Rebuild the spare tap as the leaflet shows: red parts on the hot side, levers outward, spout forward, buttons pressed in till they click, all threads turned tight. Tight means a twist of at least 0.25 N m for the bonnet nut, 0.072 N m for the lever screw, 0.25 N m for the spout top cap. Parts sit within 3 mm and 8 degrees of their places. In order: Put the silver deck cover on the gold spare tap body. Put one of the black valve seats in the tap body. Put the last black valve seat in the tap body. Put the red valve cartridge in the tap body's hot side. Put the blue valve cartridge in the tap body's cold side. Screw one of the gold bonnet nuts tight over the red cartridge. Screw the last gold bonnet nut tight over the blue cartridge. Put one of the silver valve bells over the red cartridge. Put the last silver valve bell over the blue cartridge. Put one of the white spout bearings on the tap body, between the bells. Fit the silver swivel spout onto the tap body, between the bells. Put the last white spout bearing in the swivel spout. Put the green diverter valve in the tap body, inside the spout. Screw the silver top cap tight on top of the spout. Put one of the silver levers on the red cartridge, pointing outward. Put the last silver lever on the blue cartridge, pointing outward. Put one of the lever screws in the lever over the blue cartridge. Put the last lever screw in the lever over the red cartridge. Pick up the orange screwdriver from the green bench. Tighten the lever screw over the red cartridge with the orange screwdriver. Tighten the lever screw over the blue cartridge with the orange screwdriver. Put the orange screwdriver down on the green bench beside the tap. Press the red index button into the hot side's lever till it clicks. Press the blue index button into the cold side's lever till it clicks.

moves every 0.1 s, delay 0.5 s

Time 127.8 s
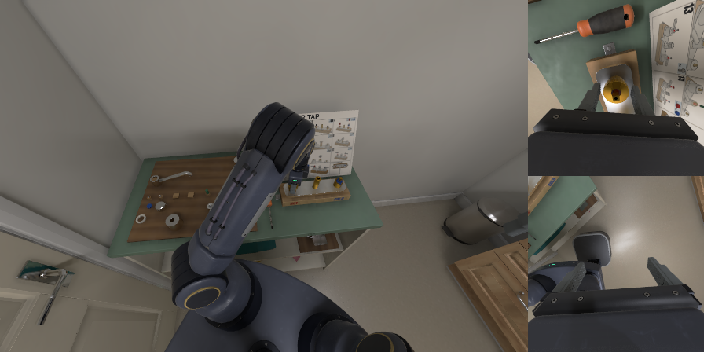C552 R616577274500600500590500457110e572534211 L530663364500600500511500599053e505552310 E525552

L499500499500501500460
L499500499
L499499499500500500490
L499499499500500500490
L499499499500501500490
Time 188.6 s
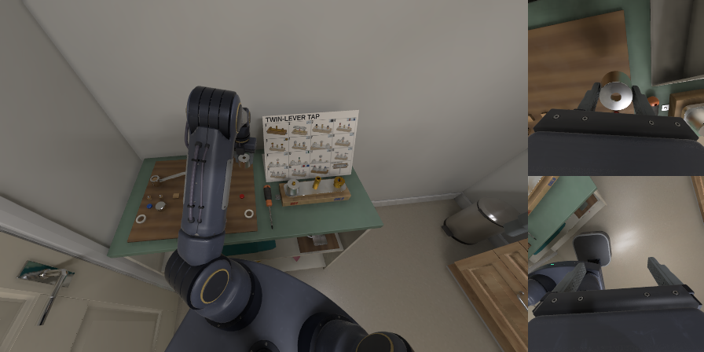C552 R616577274500600500590500457110e572534211 L477657395500600501599500483054e475552328 E525552

L552491490500512500500
L553491493500512499500
L555491494500511499500
L554491495500510500500
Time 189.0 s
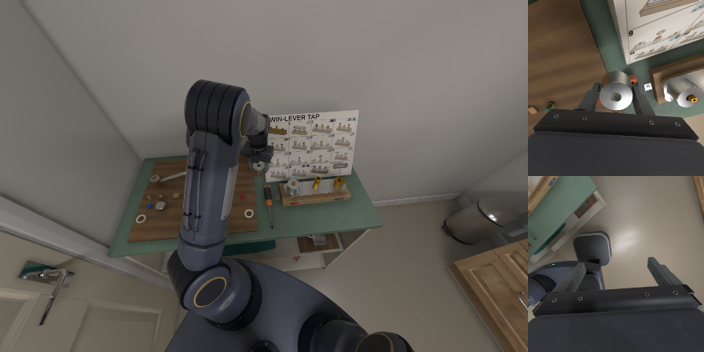C552 R616577274500600500590500457110e572534211 L496653379500600501594500467054e481546319 E525552

L554491495500511500500
L554491496500511500500
L552492496500510499500
L553492495500510499500e530521500
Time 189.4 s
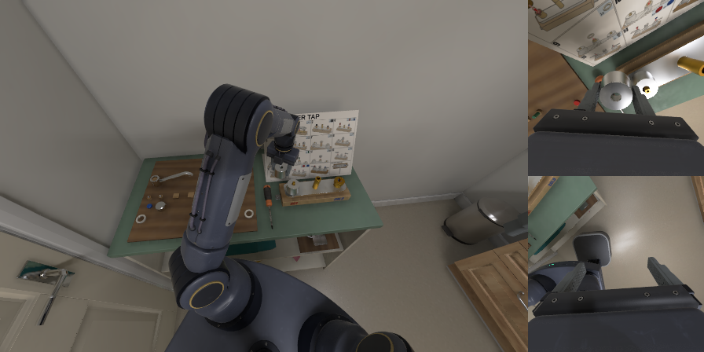C552 R616577274500600500590500457110e572534211 L519649374500600500587500451054e490547316 E525552

L553493495500509499500
L553497495501508500500
L550502496501507500500
L539510497500506499500
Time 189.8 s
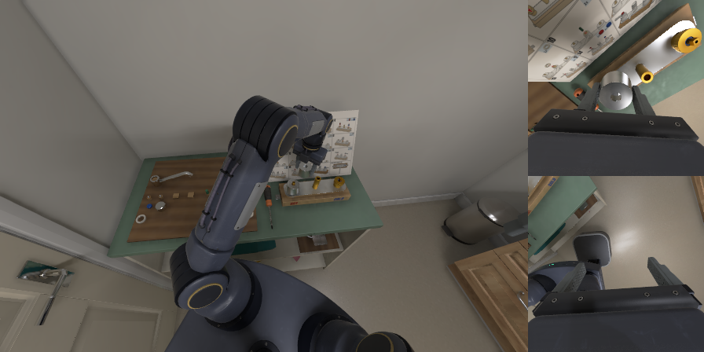C552 R616577274500600500590500457110e572534211 L543646372499600500578501438054e501552316 E525552

L528517498500505499500
L513521500
L503519500
L499512499
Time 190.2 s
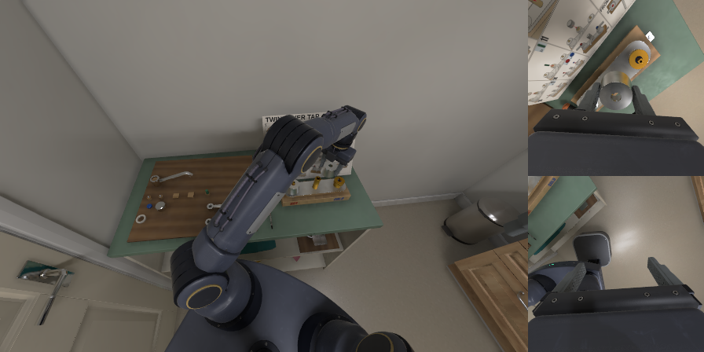C552 R616577274500600500590500457110e572534211 L566643370499600500569501428054e514563316 E525552

L499505499
hold
hold
L498499500
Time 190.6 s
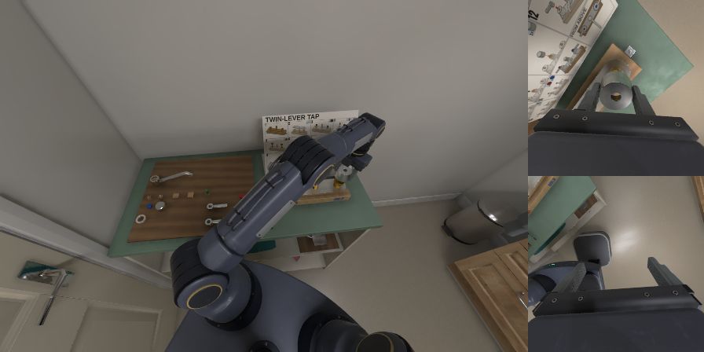C552 R616577274500600500590500457110e571534211 L579649369499600500564501423054e522575318 E525552

hold
hold
hold
hold
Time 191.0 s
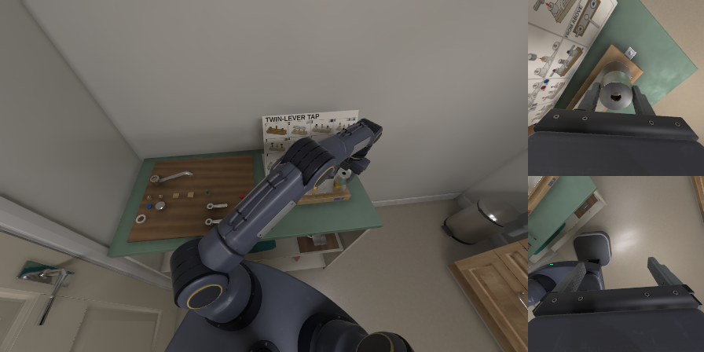C552 R616577274500600500590500457110e572534211 L580654369499600500564501423054e522577319 E525552

L497499500
hold
hold
L499499499
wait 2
L499500499500501499500
L499502499
